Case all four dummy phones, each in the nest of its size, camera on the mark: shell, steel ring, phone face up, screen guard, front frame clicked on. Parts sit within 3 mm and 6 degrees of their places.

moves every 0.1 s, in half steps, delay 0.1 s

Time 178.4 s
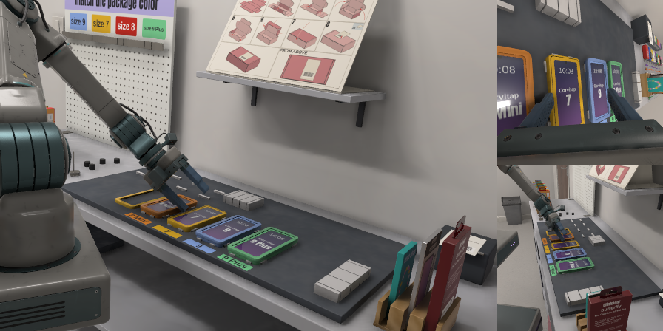C515 R475595521576564489555428457084e374496499

R469474518503502514500
R451484531503506528500
R432504554508510547500
R415520568511512561500
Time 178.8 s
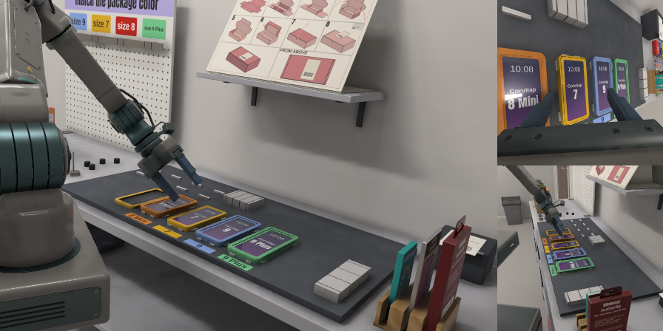C515 R466592527563577488565440453084e386482492

R404530580517514569500
R400532581517514572500
R405530578518512568500
R418526568518510559500
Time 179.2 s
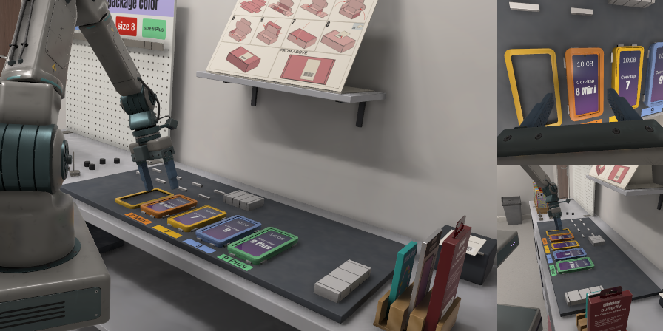C515 R448598542521598494579480442084e409477491

R441518549513508541500
R468510527509504525500
R486506512503502511500
hold
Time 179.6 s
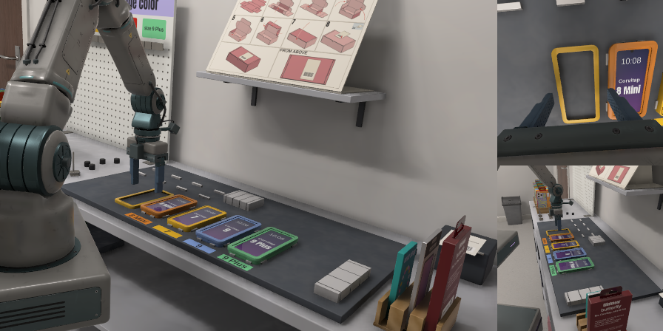C515 R440600549501600500579499439084e418478492

hold
hold
hold
R500506500
R499514499
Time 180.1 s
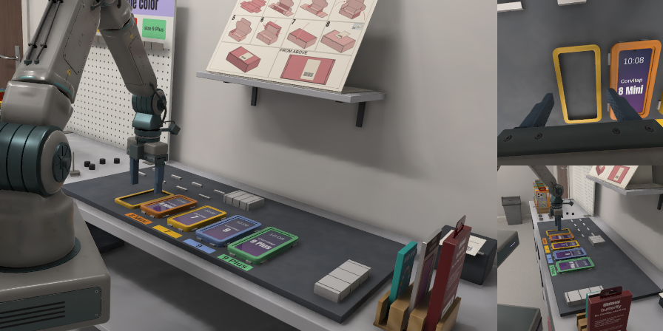C515 R439601549501600500579499439084e418478493

R499528499
R500536500
R500532500e500516520
R501522499e499512513
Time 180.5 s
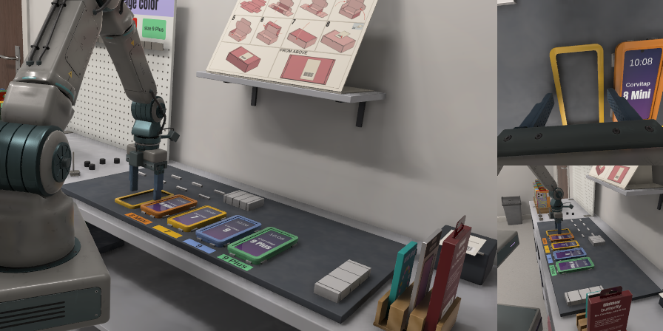C515 R439607549501600500579499439084e418481496

Re497504506
hold
hold
R500500500
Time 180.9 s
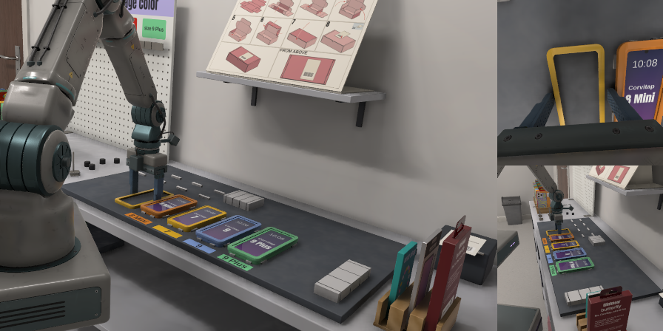C515 R439608549501600500579499439084e418482497

R500500500501500501490
hold
R500500500500500500500
hold
R500500500500500500497
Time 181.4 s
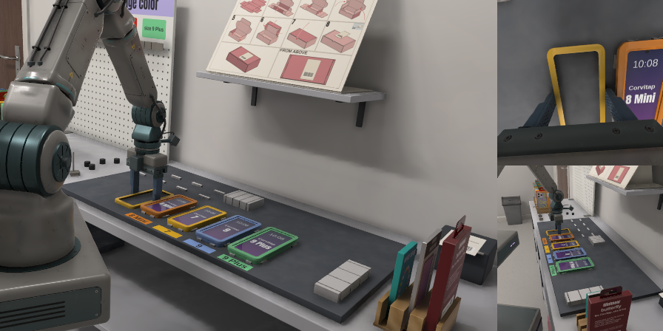C515 R439608549500600500579500439076e418482497

hold
hold
R500486500
R500474500
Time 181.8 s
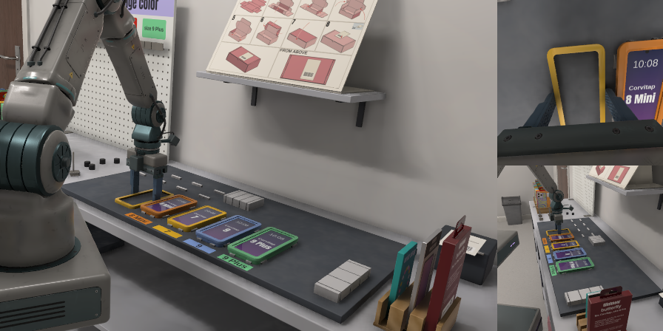C515 R439608549500600500579500439076e418481496

R501466499
R506470494
R525480483
R549490464
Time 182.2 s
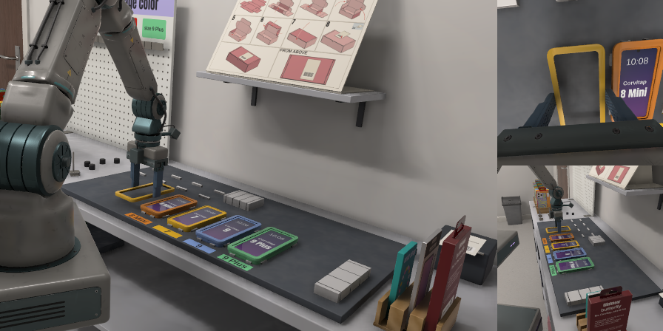C515 R441602548500600501579500439076e418478492

R575496442
R595496428
R606496419
R607496417
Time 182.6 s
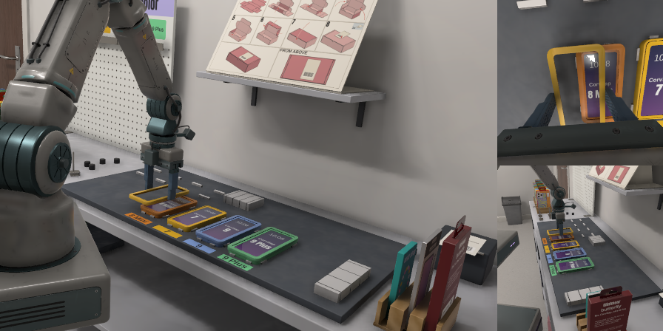C515 R459601534500600501579500439076e428475486

R599496423
R588496432
R560498452
R533498474
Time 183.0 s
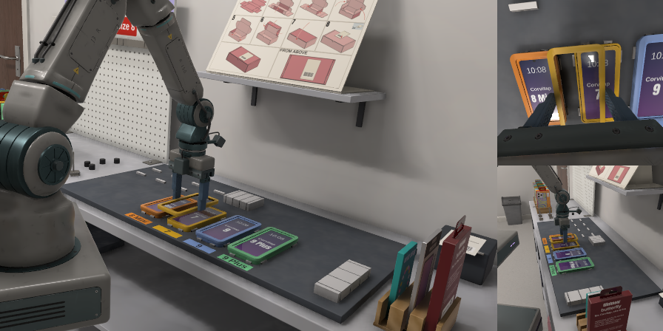C515 R475600521500600501579500438076e438473480

R513498490
hold
hold
hold
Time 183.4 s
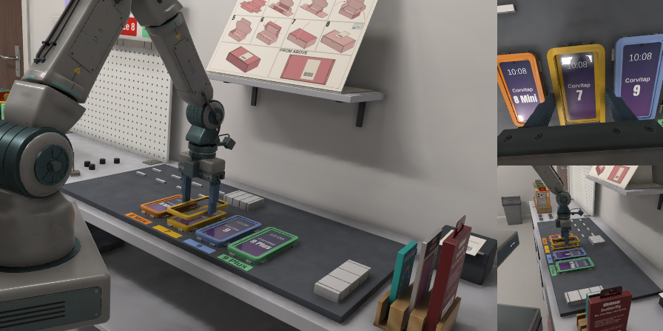C515 R478600519500600500579500439076e438473480

hold
hold
R500500503
hold
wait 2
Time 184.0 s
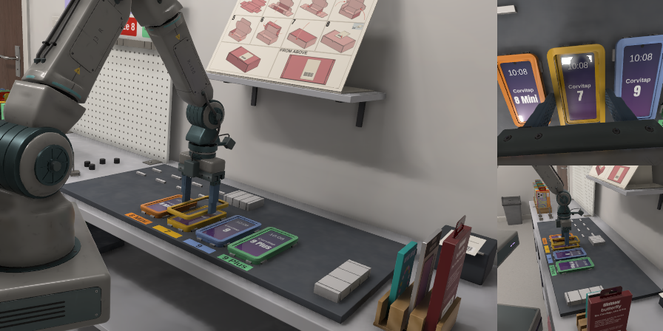C515 R478600520500600500579500439076e438473480

R499504499
R500510500500500500490
R500522500
R500528500e503514520
R499526499e502514518
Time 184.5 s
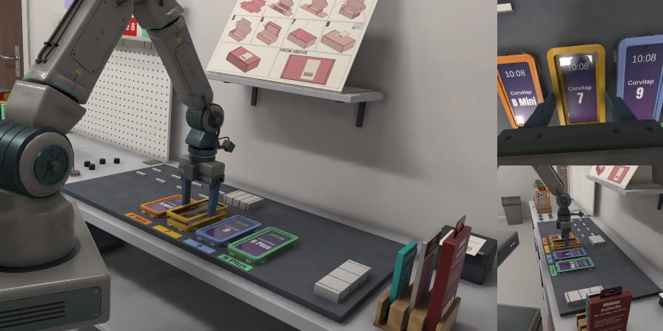C515 R478604520500600500579500439076e439475482

R500516500e503508511
R501510499
R501510499
R500518500
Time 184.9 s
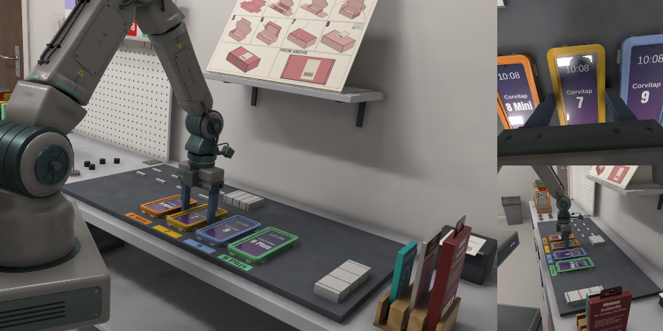C515 R478606520500600500579500439076e440476484

R500528500
R500534500
R500536500
hold
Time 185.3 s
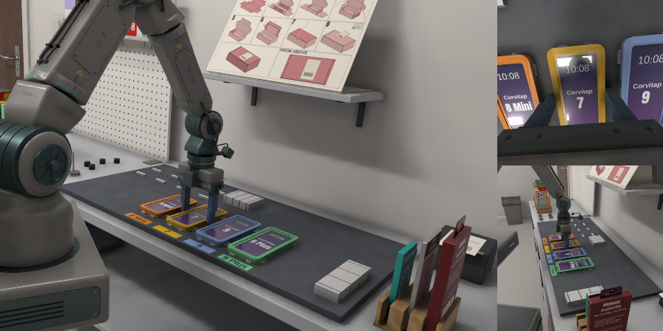C515 R477606520501600501579500439076e440477485

hold
R500532500
R500526500
R500514500
R500504500
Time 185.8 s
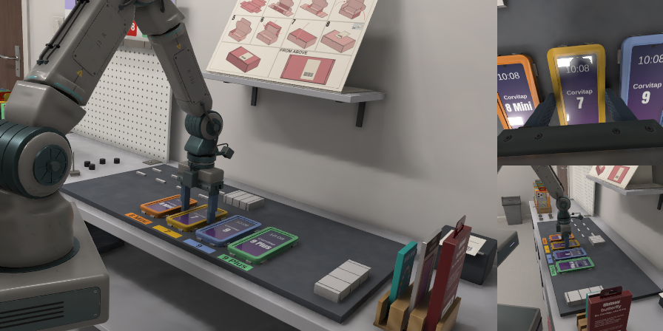C515 R477606520501600501579500439076e440477484

R500498500
R501494499
hold
hold
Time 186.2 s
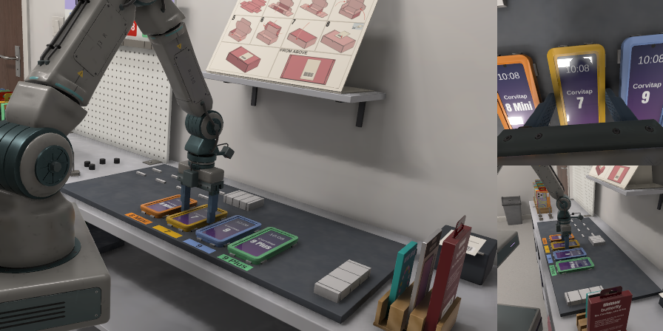C515 R478606520500600500579500439076e440476484

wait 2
R500500500
R500502500
R500502500500500500510
R500502500500500500508
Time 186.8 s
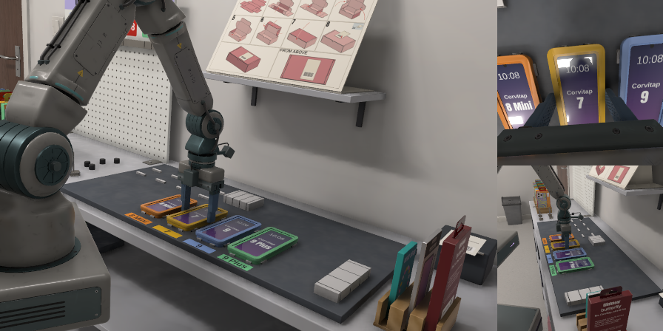C515 R478606520500600500579500439077e440476484

hold
hold
hold
hold
R499488499
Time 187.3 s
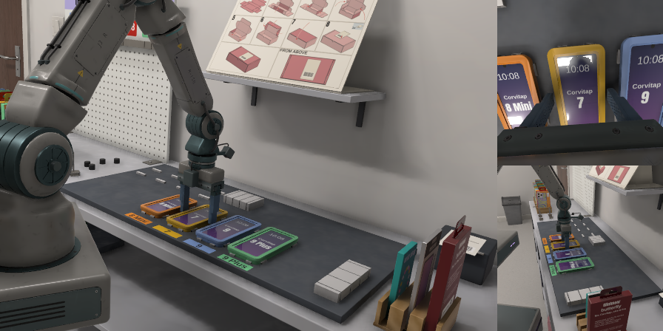C515 R478606520500600500579500439084e440476484

R499470499
R494444494
R491424489500500500508
R483404478
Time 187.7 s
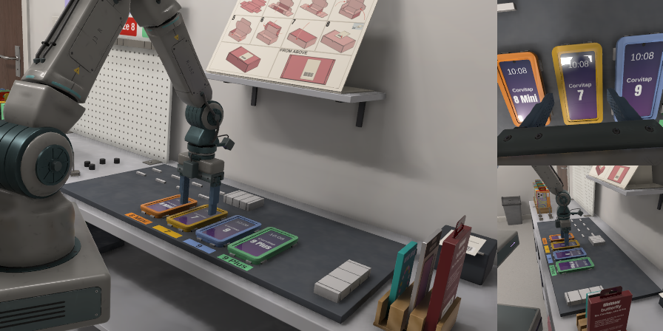C515 R477596519500600500579500439084e436471478

R478392471500500500517
R477394469
R480406475500500500509
R486436483
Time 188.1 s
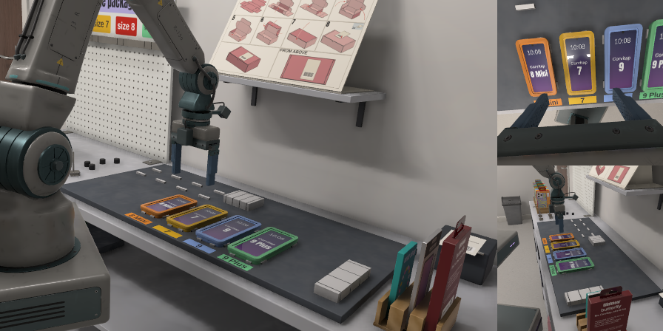C515 R472576513501600501579500439110e427462461

R493464490
R499488496
hold
R500500500
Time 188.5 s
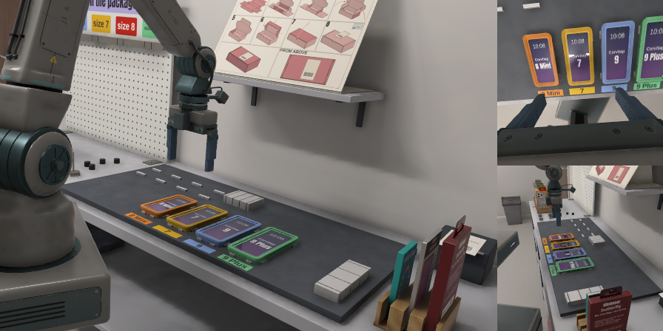C515 R471571512500600501579500438110e425461457

R500500500
hold
hold
hold
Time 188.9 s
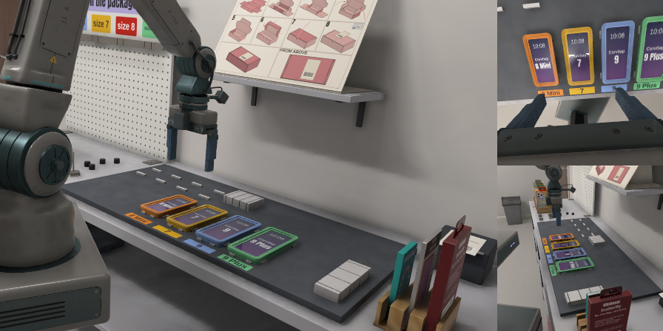C515 R471571512500600501579500438110e425461457

hold
hold
hold
hold
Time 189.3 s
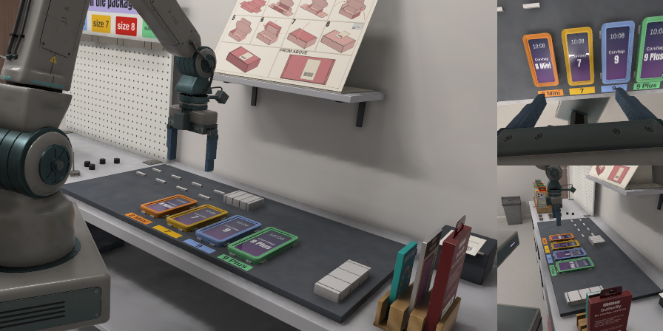C515 R471571512500600501579500438110e425461457

done
